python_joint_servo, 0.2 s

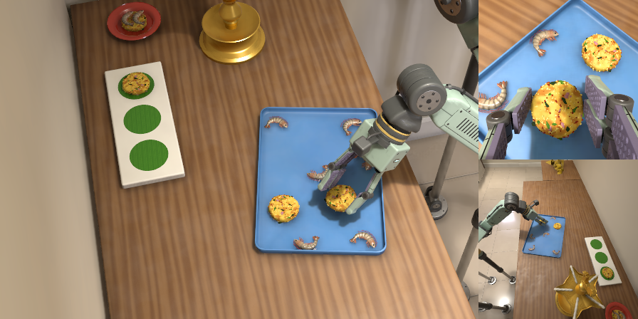R joints -119 54 64 138 -59 -100 146, 512 354 879, 53 29 -80, 58 -81 10, 53. Torso joints 617. Base. Camera 695 1163 2106, 0 -59 -81, -100 5 -4
arm.servo_j([-2.075, 0.942, 1.113, 2.404, -1.038, -1.740, 2.540])
arm.gripper.move(0.053)
torso.move(0.617)
base.move(0.000, 0.000, 0.000)

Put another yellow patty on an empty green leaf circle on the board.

arm.servo_j([-2.063, 0.957, 1.113, 2.401, -1.041, -1.736, 2.523])
arm.gripper.move(0.052)
